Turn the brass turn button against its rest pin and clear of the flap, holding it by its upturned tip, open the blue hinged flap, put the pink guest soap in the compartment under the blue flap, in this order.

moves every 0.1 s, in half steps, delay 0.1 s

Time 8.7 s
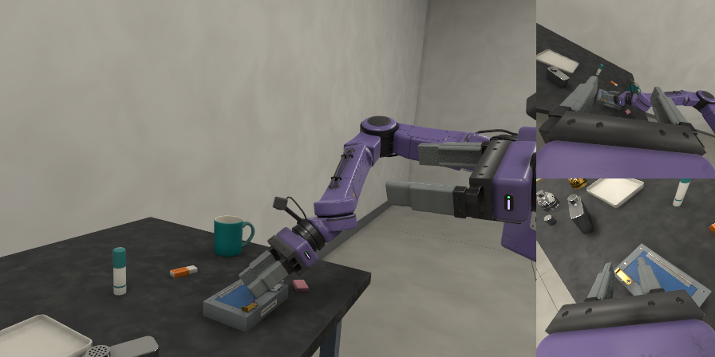C509 R493579417423559474468501595042e572511498 L542515367425507566560463571094e635499266

R505500524500546500500
R506502521502546500500
R506504521502548500500
R507506523502548500500
R505506524500548500500
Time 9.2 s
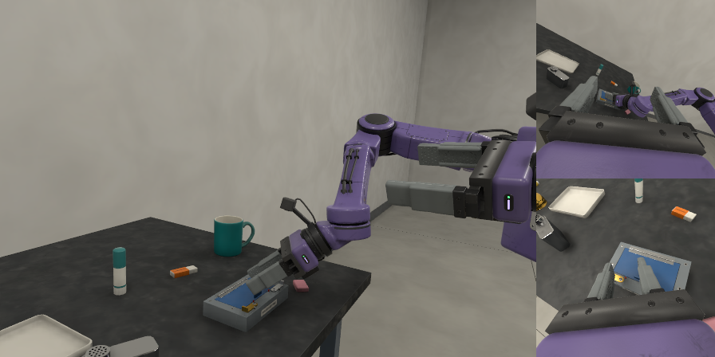C509 R494579422419559503505501600042e567510491 L542515367425507566560463571094e635499266

R505508524502546500500
R506510521502546500500
R506514519502546500500
R505516515500546500500
R504520511500534500500
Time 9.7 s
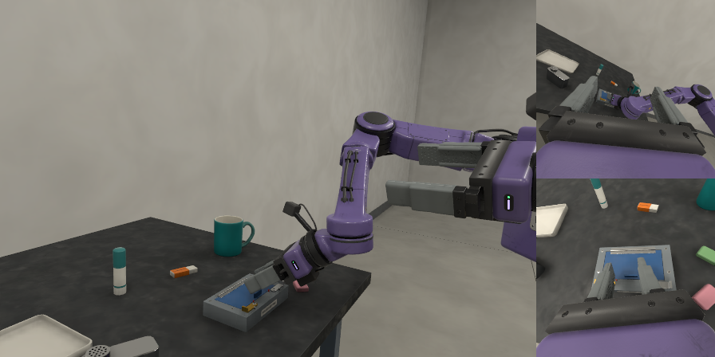C509 R495581427426559532540501592042e562509480 L542515367425507566560463571094e635499266

R504522507500522500500
hold
R500508502
hold
hold
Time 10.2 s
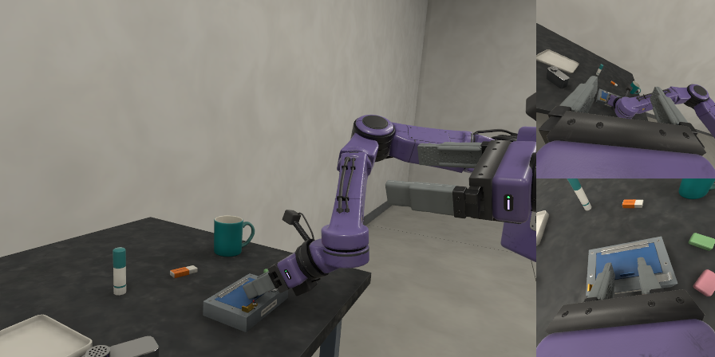C509 R496585428431559542552501585042e560511474 L542515367425507566560463571094e635499266

hold
R500500500500500500482
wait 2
R500500500500500500500
R500496500500500498500
R498486500497500496500
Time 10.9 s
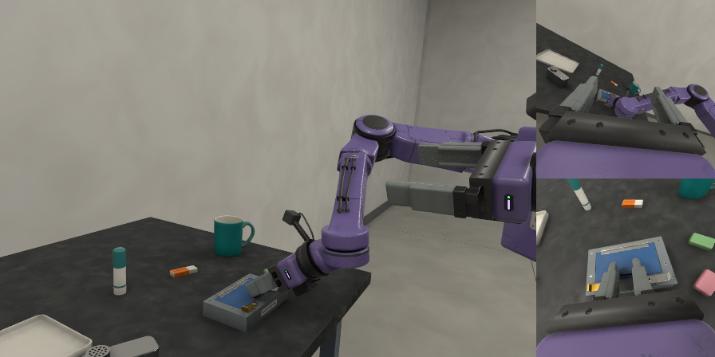C509 R496585428431559542552500585026e560511474 L542515367425507566560463571094e635499266

R495476503494500493500
R489466506494500489500
R482460512491500487500
R475458515491500486500
R469462519491500486500
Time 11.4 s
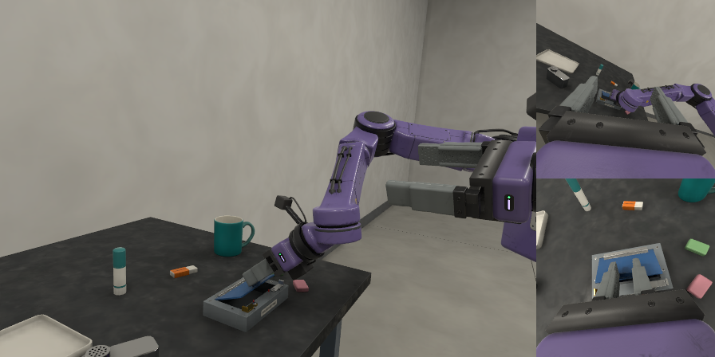C509 R493578430437567539552500585026e562508478 L542515367425507566560463571094e635499266

R466468521491500486500
R460474524491500486500
R458482525491500486500
R458490525491500486500
R460496524491500487500
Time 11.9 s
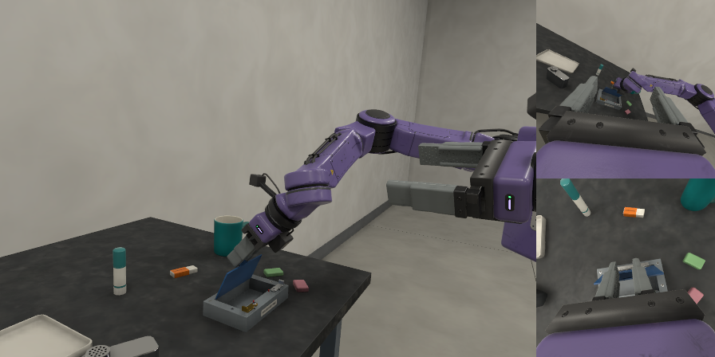C509 R486572435445576534552500585026e563507481 L542515367425507566560463571094e635499266

R462502524492500489500
R466506521494500489500
R471508518494500491500
R476510515496500493500
R484508511497500496500
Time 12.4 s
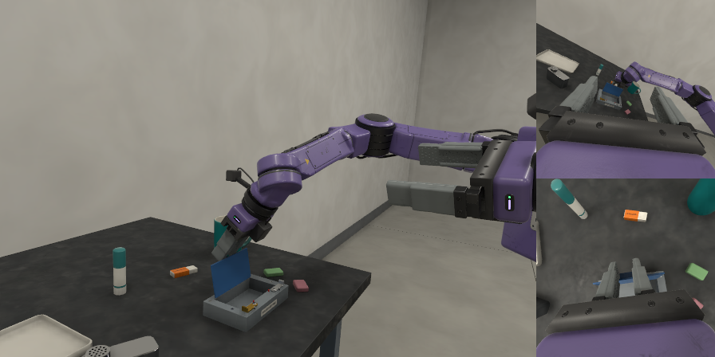C509 R478573440453583528552501585026e563510481 L542515367425507566560463571094e635499266

R491506506
R496504503500500500500
hold
hold
R498502502500500502516
hold
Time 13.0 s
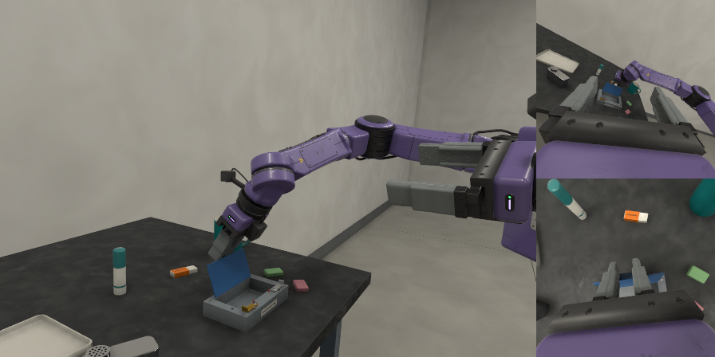C509 R477573440454584528552500585026e562510481 L542515367425507566560463571094e635499266

hold
R500500500500500500500
R502496500500500500526
R506478501500498500500
R517458503502494502500
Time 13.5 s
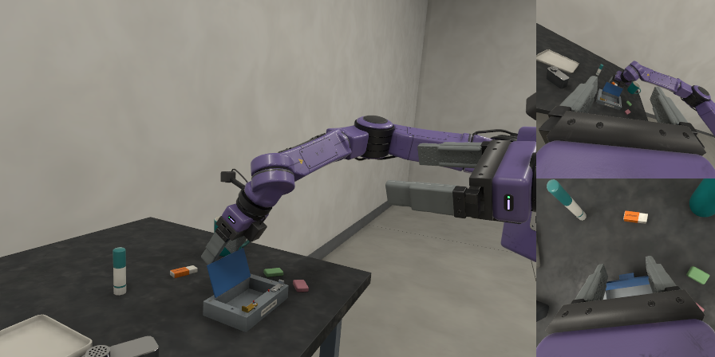C509 R477573441453584528552501585068e563511481 L542515367425507566560463571094e635499266

R541458512504484507500
R567474519507472513500
R583498526507464517500
R589512527507460517500
R589524527506460517500
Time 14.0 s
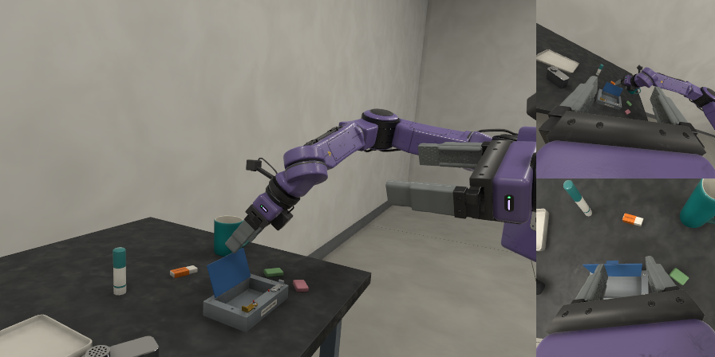C509 R491568445440577520533501595068e573507499 L542515367425507566560463571094e635499266

R589528525505460515500
R588530523504460518500
R588532523502460518500
R586538523500460518500
R580544523499462516500
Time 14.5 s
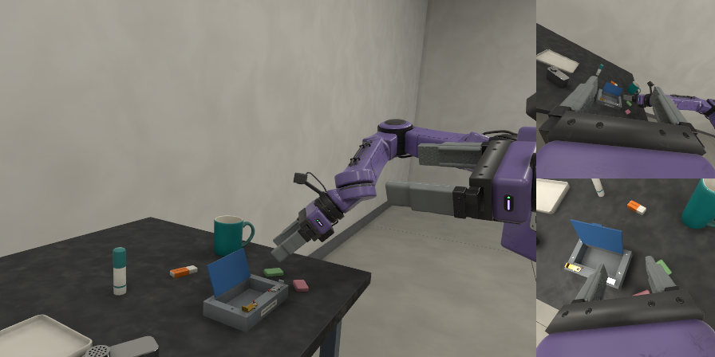C509 R509574450427568503504500600068e588512515 L542515367425507566560463571094e635499266

R567550517499468515500
R549552512500476510500
R528536507499486506500
R511518502
R502504500
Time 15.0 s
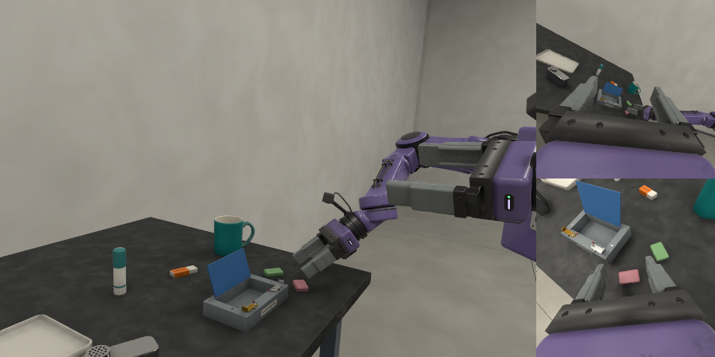C509 R521584453422561487484500599068e607521526 L542515367425507566560463571094e635499266

hold
hold
R492518500
R485536499
R487548498500502500500
R492542500
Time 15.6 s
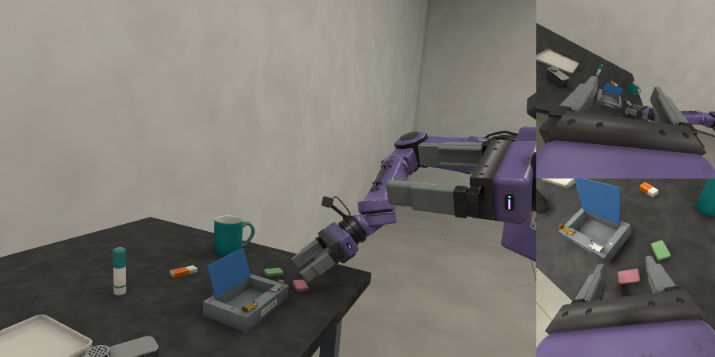C509 R520586453422561487484500599068e605521525 L542515367425507566560463571094e635499266

R498528502
R502514502
R502504502
hold
hold
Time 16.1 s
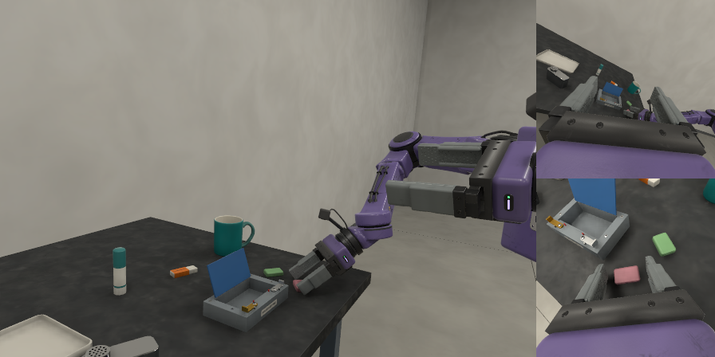C509 R519593453422561488485500599068e601521523 L542515367425507566560463571094e635499266

R498500500500500500488
hold
R500500500
hold
R500500500500500500460
R500500500500500500460
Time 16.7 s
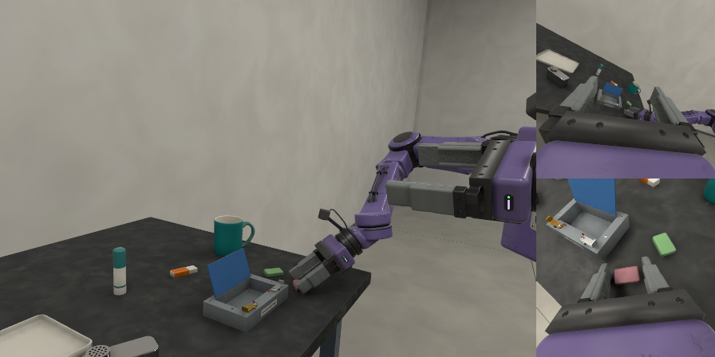C509 R519593453422561488485500599056e601521523 L542515367425507566560463571094e635499266

R500500500500500500490
R500500500500500500490
R500488500500500500490
R502464500
R502456500
R502470500
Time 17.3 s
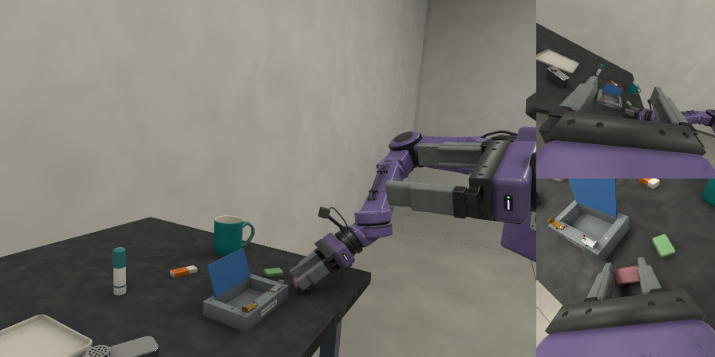C509 R519590453422561488485500599043e602521524 L541515367425507566560463571094e635499266

hold
hold
hold
hold
R493480495500510500500
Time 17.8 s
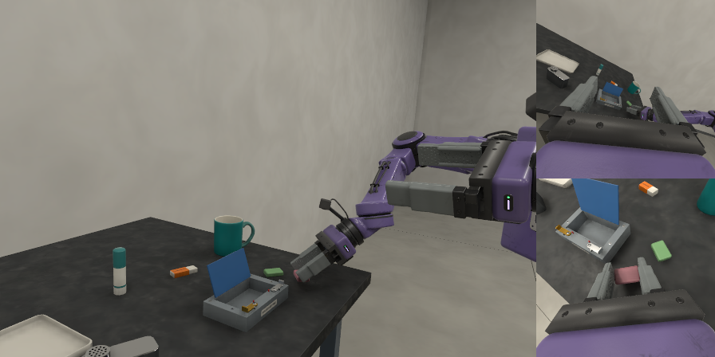C509 R519587453422561488485500599043e604520524 L541515367425507566560463571094e635499266

R484462489500520500500
R465454477500530500500
R448462464502536498500
R436472454502540498500
R430482449502540500500e383474405
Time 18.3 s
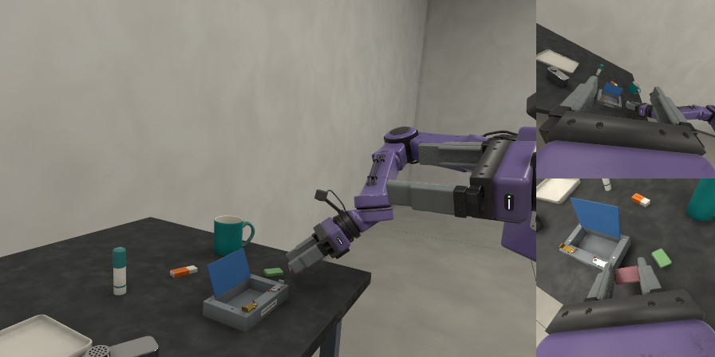C509 R512579449421562503504500600043e587514515 L542515367425507566560463571094e635499266

R429490449500540500500
R430496449500542500500
R430502449500542500500
R433512450500540500500
R445530462500536500500
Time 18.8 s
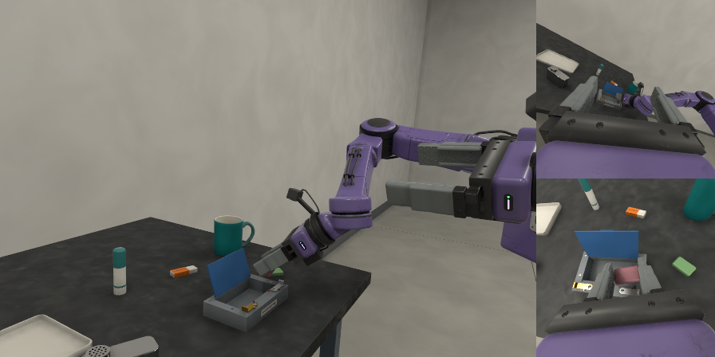C509 R497578438426562526533500594043e569512495 L542515367425507566559463571094e635499266

R460548475498532500500
R480556492500520500500
R492554500
R499542504
R500530502
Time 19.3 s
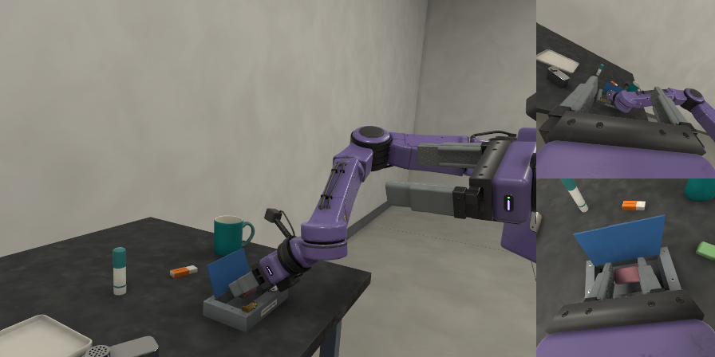C509 R489587433434562541553500585043e561518477 L541515367425507566559463571094e635499266

R500516502
hold
R500502500
hold
hold
R500500500500500500513
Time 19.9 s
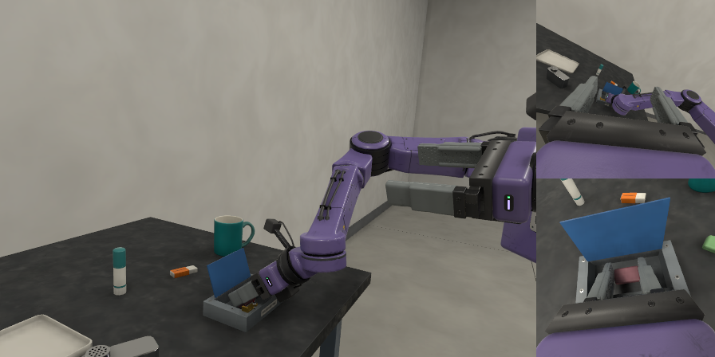C509 R489592433433562541552500585043e561520477 L542515367425507566560463571094e635499266

hold
hold
hold
R502496500
R507476496
R516452491500500502524
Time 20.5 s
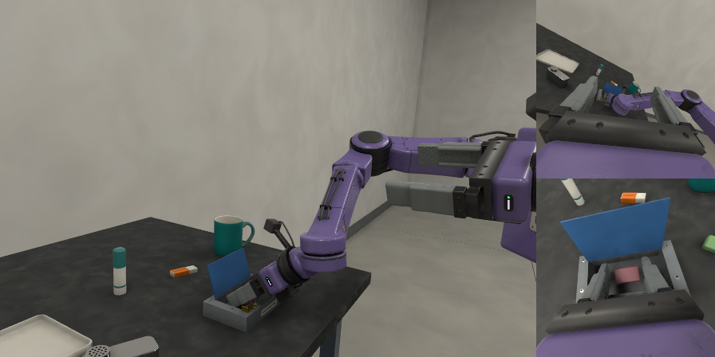C509 R489591433433562541552500585056e561520477 L542515367425507566560463571094e635499266

R534422479501500504500
R551408469503500505500
R560406463506500507500
R556420466506502507500
R538450478
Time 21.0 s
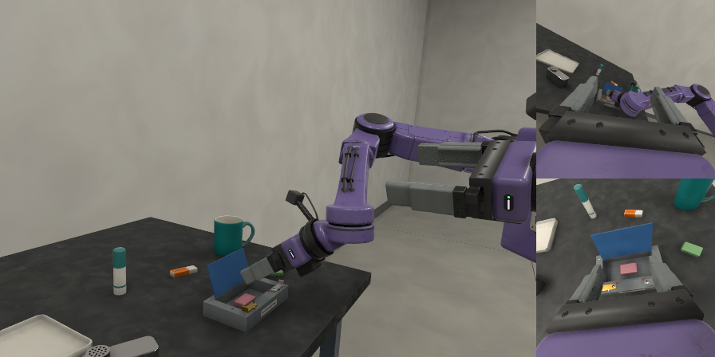C509 R499573427431559541552500586080e561509478 L542515367425507566560463571094e635500266

R516478491
R504496499
hold
hold
hold
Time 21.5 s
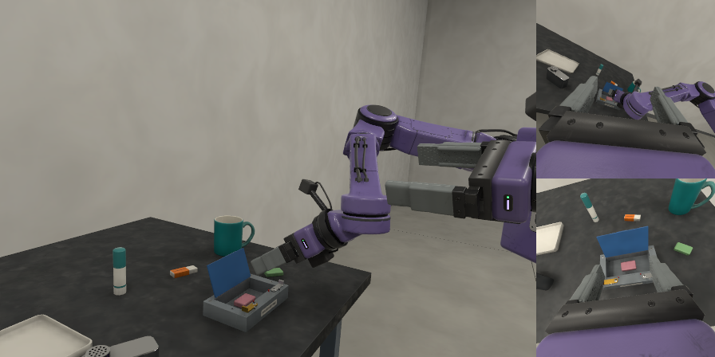C509 R502569425430558543553500585080e562505476 L541515367425507566560463571094e635499266

hold
hold
hold
hold
hold
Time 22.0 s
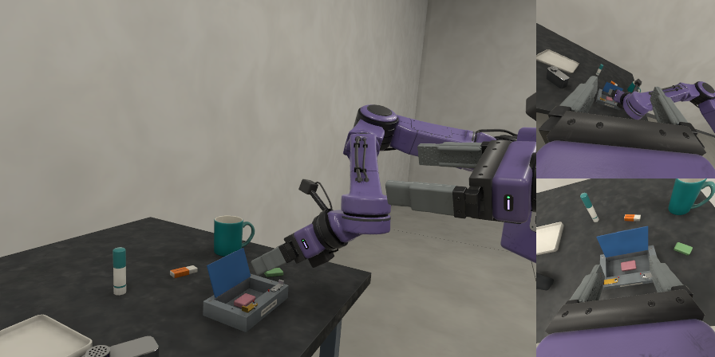C509 R502569425430558543553500585080e562505476 L542515367425507566560463571094e635499266

hold
hold
hold
hold
hold
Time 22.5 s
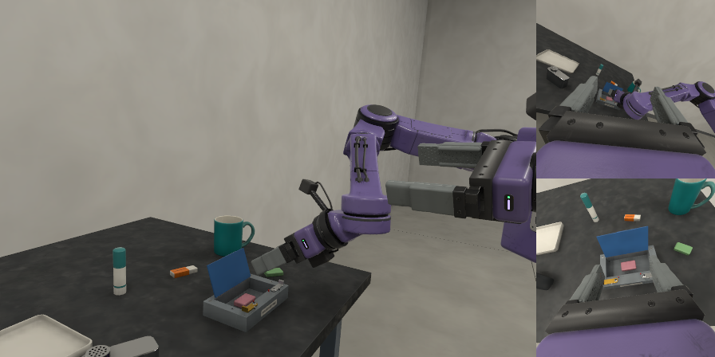C509 R502569425430558543553500585080e562505476 L542515367425507566560463571094e635499266

done
